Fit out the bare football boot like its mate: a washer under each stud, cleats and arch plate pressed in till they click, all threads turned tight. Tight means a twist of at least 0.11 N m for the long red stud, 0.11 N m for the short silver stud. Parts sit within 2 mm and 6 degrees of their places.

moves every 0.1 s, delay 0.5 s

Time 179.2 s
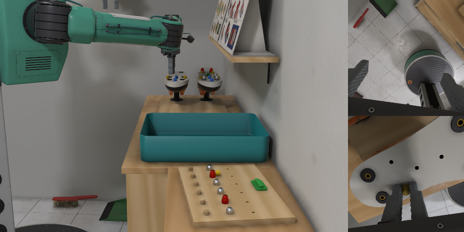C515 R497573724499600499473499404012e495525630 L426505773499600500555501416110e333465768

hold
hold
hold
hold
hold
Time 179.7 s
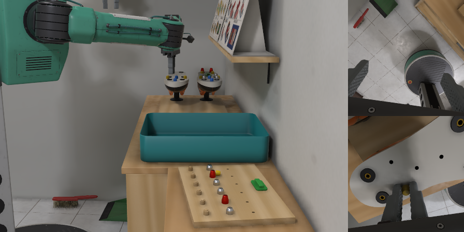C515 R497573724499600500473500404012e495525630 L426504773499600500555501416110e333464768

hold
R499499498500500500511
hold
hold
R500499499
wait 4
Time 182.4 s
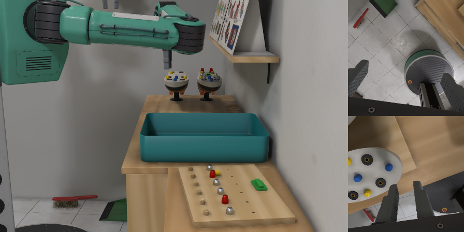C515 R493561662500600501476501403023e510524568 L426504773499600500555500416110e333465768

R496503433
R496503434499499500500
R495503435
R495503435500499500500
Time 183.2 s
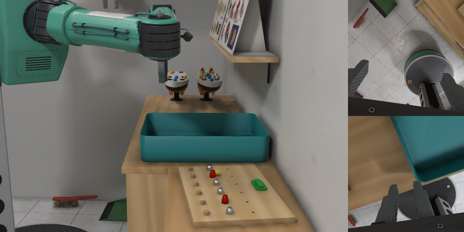C515 R491564604501600501479501402023e483518507 L426504772499600500555501416110e333464768

R508508437e443485481
R513511438499499500500
R518513440499498500500
R525516444
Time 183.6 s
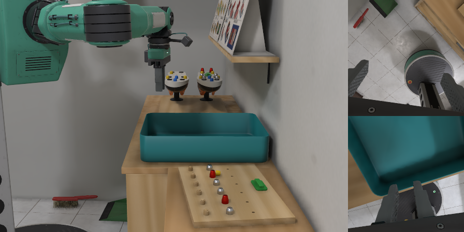C515 R490566575500600501481501402023e452507486 L426504772499600500555501416110e333464768

R531519448500499499500e496500500
R537522453500499499500e508506501
R541523457e521507504
R543523460499498500500e527508505
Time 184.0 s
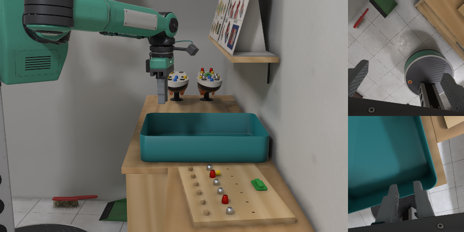C515 R494570551500600501482501402023e434502480 L426504772499600500555501416110e333464768

R543524463e531510507
R539524468e530509508
R532523474500499499500e527509508
R519522486e519508506
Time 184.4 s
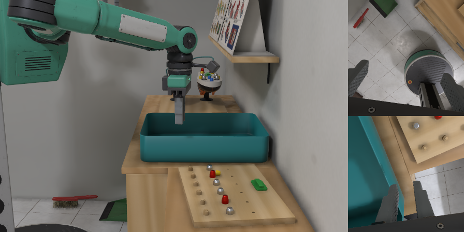C515 R510580525500600502484502401023e432502480 L426504772499600500555501416110e334465768

R507520497499499499500
R501511502
hold
hold
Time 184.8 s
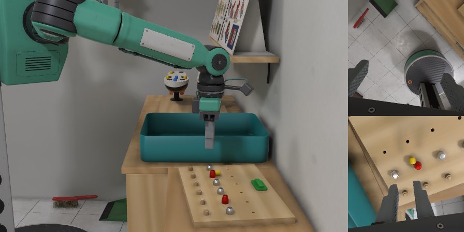C515 R528591509500600502486502401023e444505483 L426504772499600500555501416110e334464768

hold
hold
hold
R499499501
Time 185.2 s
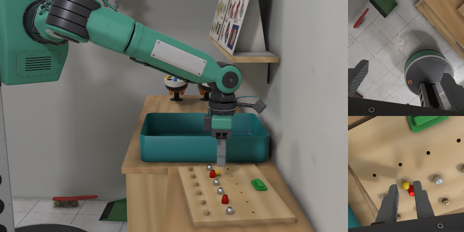C515 R531598507500600501487501401023e448507484 L426504772499600500555501416110e333464768

R498499502
R498498502
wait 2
R499503500500501500500
R498508500
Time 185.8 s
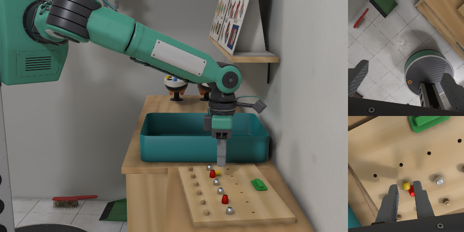C515 R531598507501600501487501401023e448507484 L426504772499600500555501416110e333464768

R498511500500501500500
R499511500
R499507500
hold
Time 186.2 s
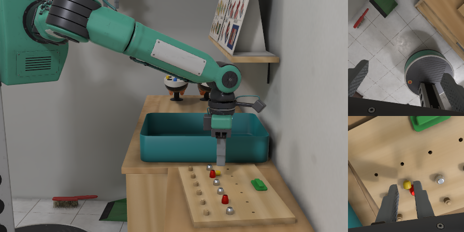C515 R531598507501600501487501401023e448507484 L426504772499600500555501416110e333464768

hold
hold
hold
R499500500
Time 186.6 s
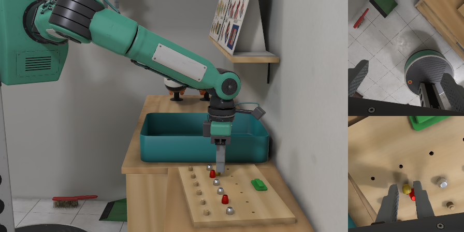C515 R531604507500600501485501401023e450507485 L426504772499600500555501416110e333464768

R499501500
R499502501
R499503501
R499503500
hold
R499500500
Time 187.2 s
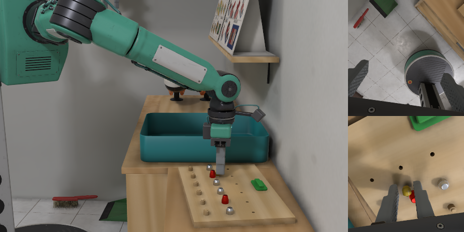C515 R531604507500600501486501401023e450507485 L426504772499600500555501416110e333464768

hold
hold
hold
R498499500500500500477
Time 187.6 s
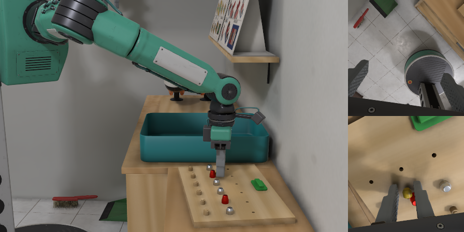C515 R531606507500600501486501401023e451507485 L426504772499600500555501416110e333464768

hold
hold
hold
hold
hold
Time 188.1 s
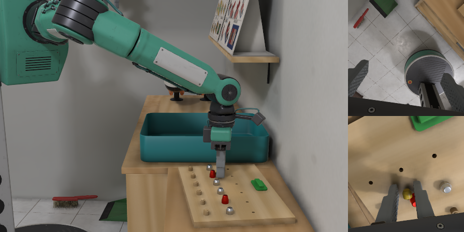C515 R531606507500600501486501401013e451507485 L426504772499600500555501416110e333464768

R499496500500500499500
R499494500500501499500
R499492500500505499500
R499490500500510500500
R499489500500514500500
R500489500500516500500
R501490499500516500500
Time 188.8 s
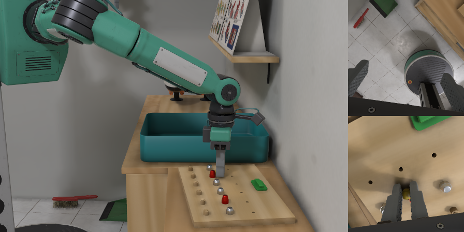C515 R531605507501600501485501401013e450507485 L426504772499600500555501416110e333464768

R502491497500517500500
R504494494500517500500e501504500
R505496493500517500500
R506498493500517500500
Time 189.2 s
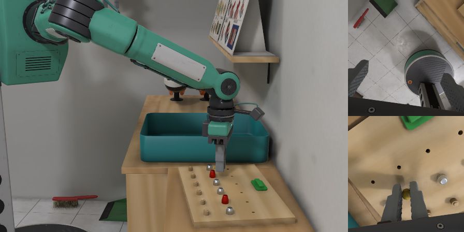C515 R531601507501600501469501405013e448506484 L426504772499600500555501416110e333464768

R506498492500517500500
R506498493500516499500
R506499493500517499500
R506500493500517500500
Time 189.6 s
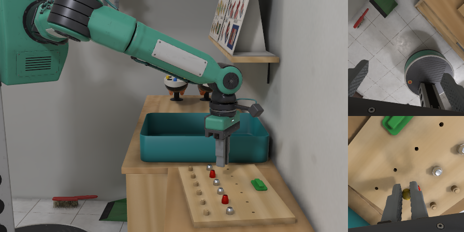C515 R533599505501600501445501416013e449507484 L426504772499600500555501416110e333464768

R506501492500517500500
R505502493500517500500
R504504495500516500500
R502506496500516500500
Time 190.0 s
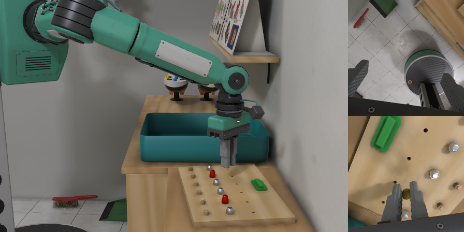C515 R536598502501600501425501433013e451507485 L426504772499600500555501416110e333464768

R500508498500517499500
R499508499500517499500
R499506500500516500500
R499504501500512500500
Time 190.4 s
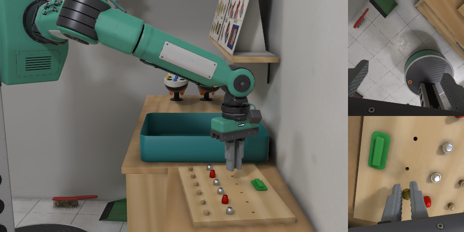C515 R539600499501600501410501455013e454508486 L426504772499600500555501416110e333464768

R499503501500508500500
R499501500500504500500
hold
hold
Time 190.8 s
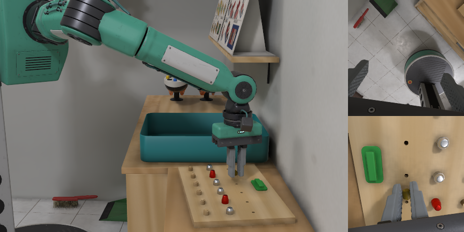C515 R540604498501600501402501480013e455508487 L426504772499600500555501416110e333464768

hold
hold
hold
R499499501
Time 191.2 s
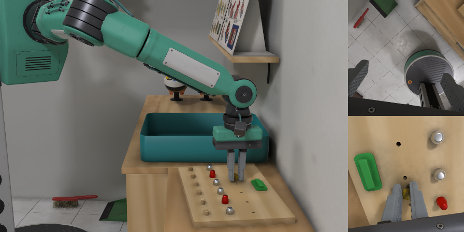C515 R540605498501600501400501490013e456509487 L426504772499600500555501416110e333464768

R499500501
hold
R499500500
R499501500
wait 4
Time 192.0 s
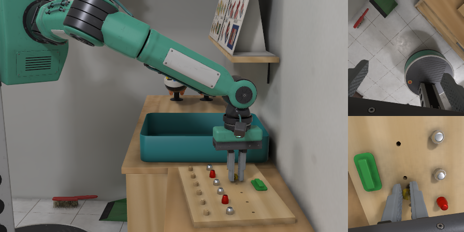C515 R540606498501600501400501490013e456509488 L426504772499600500555501416110e333464768

R499499500500500500512
hold
hold
hold
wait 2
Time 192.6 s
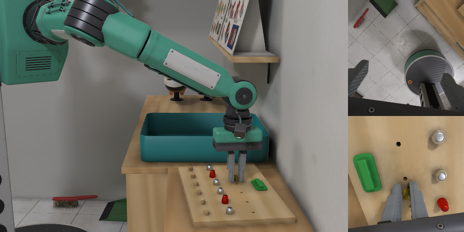C515 R540606498501600501400501490013e456509488 L426504772499600500555501416110e333464768

R498492500
R498486500e494500497
R499483500e493500497
R499483501e496500498
R499489501
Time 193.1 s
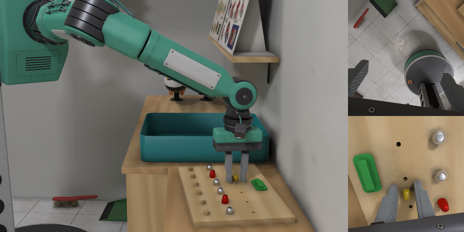C515 R540606498500600501400500490025e456509488 L426504772499600500555501416110e333464768

hold
R499498500
hold
hold
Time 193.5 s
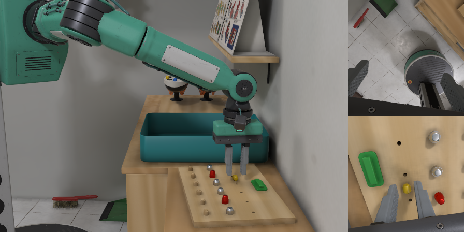C515 R540600498501600501400501490025e454509486 L426504772499600500555501416110e333464768

hold
R499499500501500500500
R499499500502500500500
R499499500506500500500
R498499500510500501500
R498499501513500501500
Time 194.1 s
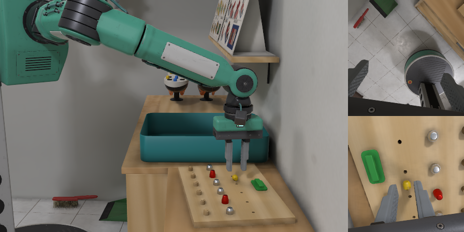C515 R540599498500600501400501490025e453508486 L426504772499600500555501416110e333464768

R499499501515500501500
R499499500516500502500
R499499501517499502500
R498499501516499501500
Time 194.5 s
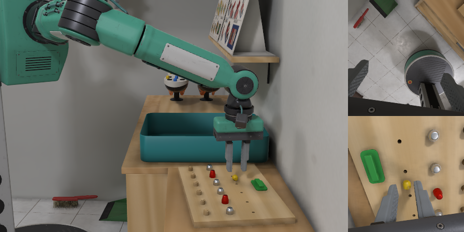C515 R540599498500600510400500490025e453509486 L426504772499600500555501416110e333465768

R498499501516500501500
R498499501516500502500
R499499501516499502500
R499499500516500502500
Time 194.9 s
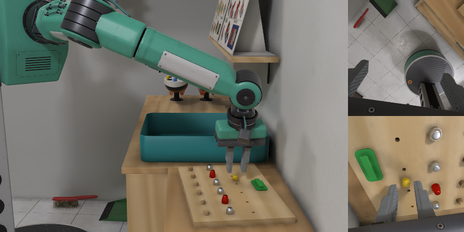C515 R540599498497594534401500490025e456511487 L426504772499600500555501416110e333465768

R498499500516500502500
R498498501512500501500
R499498501508500500500
hold
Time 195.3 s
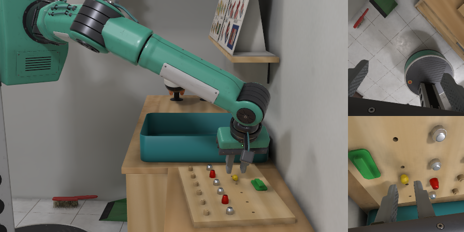C515 R540599498494583556401501489025e461513490 L426504772499600500555501416110e333465768

hold
hold
R499504503
R498510506
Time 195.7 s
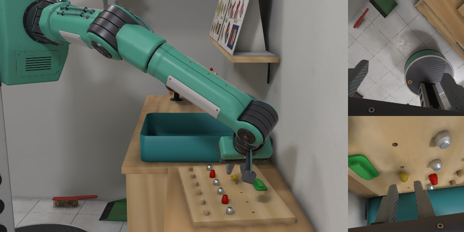C515 R540599498493572570401501489025e467516494 L426504772499600500555501416110e333465768

R499510505
R499507501
R498503500
R498500500
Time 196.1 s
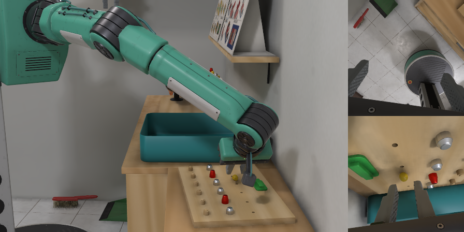C515 R540599498493570571401501489025e469517495 L426504772499600500555501416110e333465768

hold
hold
hold
R499499500
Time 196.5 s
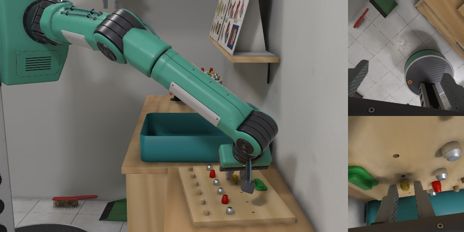C515 R539604500493570571401501489025e471519496 L426504772499600500555501416110e333465768

R499500500
hold
R499500501
R499501500
R499501500
R499499500
hold
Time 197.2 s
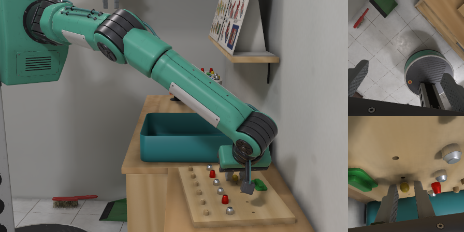C515 R539604500493570571401501489025e471519497 L426504772499600500555501416110e333465768

hold
hold
hold
hold
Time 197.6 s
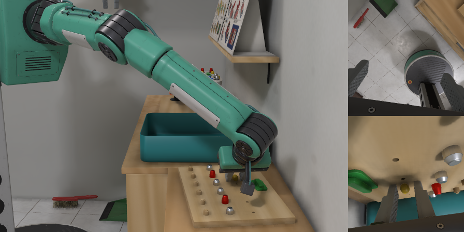C515 R539605500493570571401501489025e471519497 L426504772499600500555501416110e333465768

R499499501500500500475
hold
hold
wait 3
R499497500
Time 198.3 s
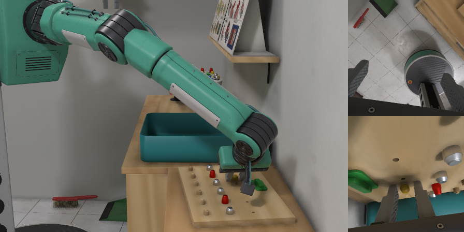C515 R540605500493570571401501489025e471519497 L426504772499600500555501416110e333465768

R499496500
R498494500496500499500
R498493500491500499500
R498492500486500499500
R499492500484500498500
R500491500483500497500
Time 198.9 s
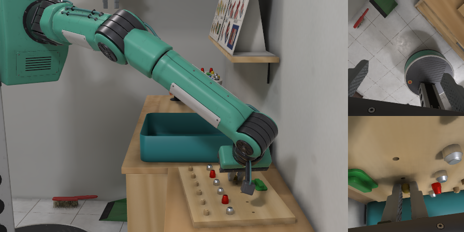C515 R540604500493570571401501489013e471519497 L426504772499600500555501416110e333465768

R500492500483500498500
R500492500484500498500
R499492500484500498500
R499492500483500498500
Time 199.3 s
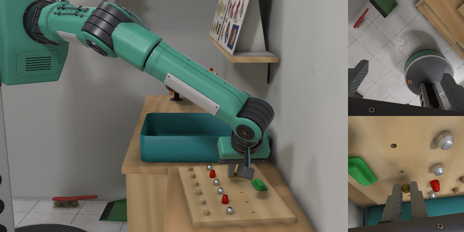C515 R539601500494582556401500489013e462514491 L426504772499600500555501416110e333465768

R499492499483500498500
R499493498483500498500
R499493496483500498500e496500498
R499494495484499498500e498501499
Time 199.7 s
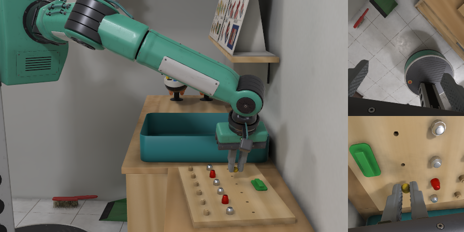C515 R539598500497594534401501489013e455510487 L426504772499600500555501416110e333465768

R499496495484499498500
R499498494483500498500
R499499494483500498500
R499500494483500498500
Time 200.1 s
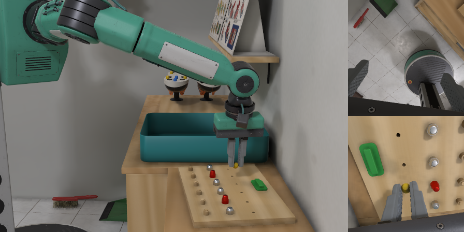C515 R539596499500600508401501489013e452508486 L426504772499600500555501416110e334465768

R499501495483500498500
R499503496483500498500
R499504498483500498500
R499505500483500499500
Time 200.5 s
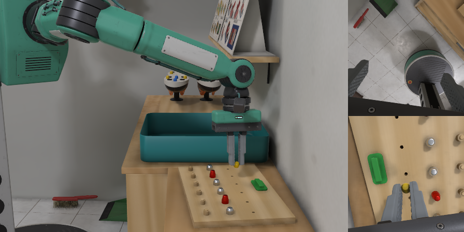C515 R539595496503599485401501489013e452507486 L426504772499600500555501416110e334465768

R499505500484500498500
R499504500484500498500
R499503500484500498500
R499503501487500498500
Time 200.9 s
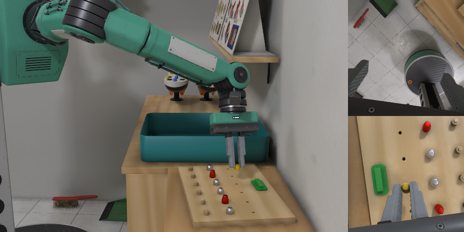C515 R539597494506590457401501488013e457508488 L426504772499600500555501416110e333465768

R499501501492500499500
R499500500496500500500
hold
hold
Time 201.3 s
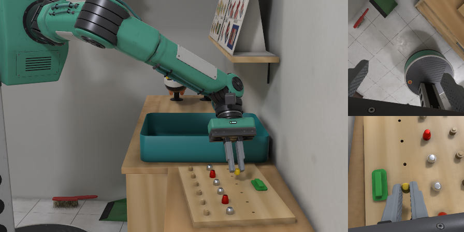C515 R540600494508577436401501488013e463511491 L426504772499600500555501416110e333465768

hold
R498503501
R497507500
R498505500
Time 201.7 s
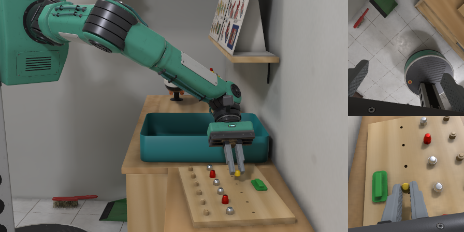C515 R540600494509571430401501488013e465513493 L426504772499600500555501416110e333465768

hold
R499499500
hold
hold
R499499500
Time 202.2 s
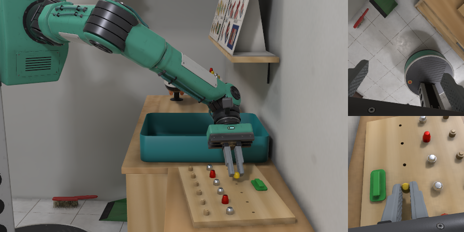C515 R539602494509571430401500488013e466513493 L426504772499600500555501416110e333465768

R499501500
R499502501
R499502500
R499502500
R499502500
R498501500
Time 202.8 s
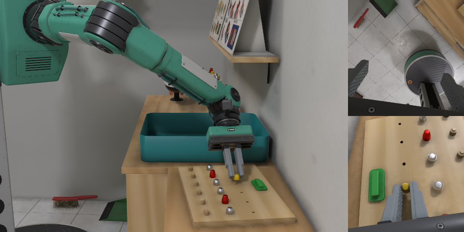C515 R539603494509571431401501488013e466513493 L426504772499600500555501416110e333465768

R498500500
hold
R499499500
hold
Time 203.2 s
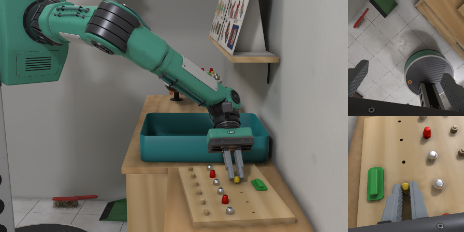C515 R539604494509571431401501488013e466514493 L426504772499600500555501416110e333465768

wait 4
R499499500500500500510
hold
hold
hold
R498488505
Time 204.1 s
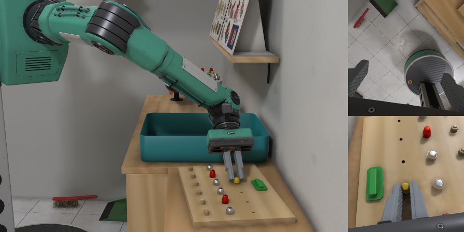C515 R539605494509571430401501488013e466514494 L426504772499600500555501416110e333465768

R498479509501500499500
R498483506
hold
hold
